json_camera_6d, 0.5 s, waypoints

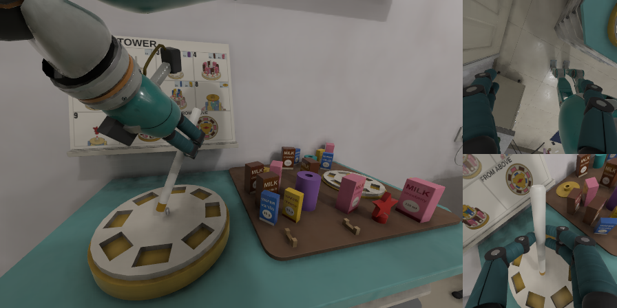R -90 -20 285, 14 31 94, 90 35 -25, 10, tips 0 -13 145, 12 14 146, -12 14 146. L -384 -22 -123, 0 95 31, 82 -18 54, 126, tips 0 75 145, 12 -74 147, -12 -74 147. Base. Head -35 18. Camera 263, 0 -95 -31
{"right": {"position": [-0.090, -0.020, 0.285], "rotation": [0.408, -0.883, 0.231, 0.902, 0.350, -0.253], "gripper": 0.010, "thumb": [0.000, -0.013, 0.145], "index": [0.012, 0.014, 0.146], "middle": [-0.012, 0.014, 0.146]}, "left": {"position": [-0.384, -0.022, -0.123], "rotation": [-0.572, -0.254, 0.780, 0.820, -0.176, 0.545], "gripper": 0.126, "thumb": [0.000, 0.075, 0.145], "index": [0.012, -0.074, 0.147], "middle": [-0.012, -0.074, 0.147]}, "base": [0.000, 0.000, 0.000], "head": [-0.607, 0.314]}

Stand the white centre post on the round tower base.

{"right": {"position": [-0.137, -0.029, 0.273], "rotation": [0.068, -0.996, -0.053, 0.972, 0.078, -0.220], "gripper": 0.000, "thumb": [0.000, 0.002, 0.139], "index": [0.012, 0.003, 0.142], "middle": [-0.012, 0.001, 0.142]}, "left": {"position": [-0.384, -0.022, -0.123], "rotation": [-0.572, -0.255, 0.779, 0.820, -0.178, 0.544], "gripper": 0.126, "thumb": [0.000, 0.075, 0.145], "index": [0.012, -0.074, 0.147], "middle": [-0.012, -0.074, 0.147]}, "base": [0.000, 0.000, 0.000], "head": [-0.605, 0.314]}
